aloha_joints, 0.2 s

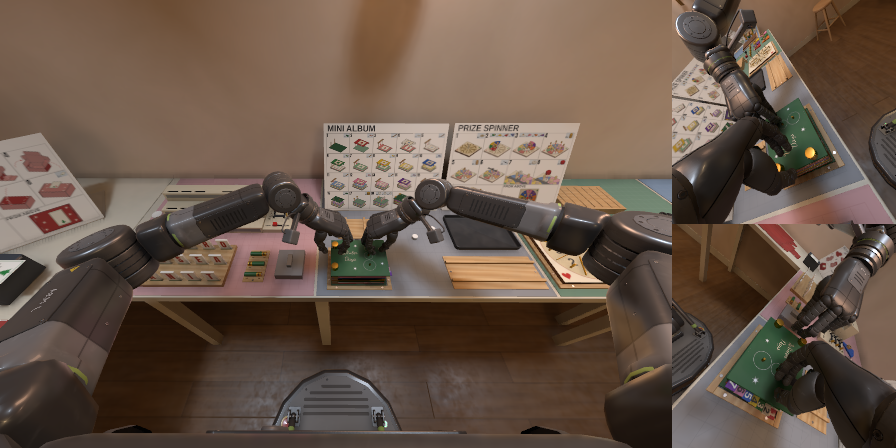R joints 79 43 -94 92 110 -52 -53, 454 -118 75, 0 -1 -100, 0 100 -1, 8, tips 13 35 124, 24 59 125, 6 59 125, -10 40 66, -22 39 59. L joints 68 31 -74 98 84 -62 -24, 434 10 105, -1 1 -100, -10 99 1, 25, tips 15 -27 125, 24 -68 126, 6 -68 125, -10 -41 62, -22 -40 56. Torso joints 314. Base. Head 0 47. Camera 83 0 603, 66 0 -75, 0 -100 0
[1.178, 0.537, -1.299, 1.705, 1.469, -1.074, -0.415, 0.27, 0.015, -0.027, 0.125, 0.024, -0.068, 0.126, 0.006, -0.068, 0.125, -0.010, -0.041, 0.062, -0.022, -0.040, 0.056, 1.383, 0.759, -1.647, 1.606, 1.912, -0.901, -0.927, 0.09, 0.013, 0.035, 0.124, 0.024, 0.059, 0.125, 0.006, 0.059, 0.125, -0.010, 0.040, 0.066, -0.022, 0.039, 0.059, 0.314, 0.000, 0.000, 0.000, 0.002, 0.820]

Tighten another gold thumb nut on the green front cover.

[1.047, 0.491, -1.153, 1.778, 1.023, -1.155, 0.154, 0.25, 0.015, -0.027, 0.125, 0.024, -0.067, 0.126, 0.006, -0.067, 0.125, -0.010, -0.041, 0.064, -0.021, -0.040, 0.057, 1.375, 0.757, -1.648, 1.601, 1.913, -0.897, -0.935, 0.10, 0.013, 0.035, 0.124, 0.024, 0.060, 0.125, 0.006, 0.059, 0.125, -0.010, 0.040, 0.066, -0.021, 0.039, 0.059, 0.314, 0.000, 0.000, 0.000, 0.001, 0.819]
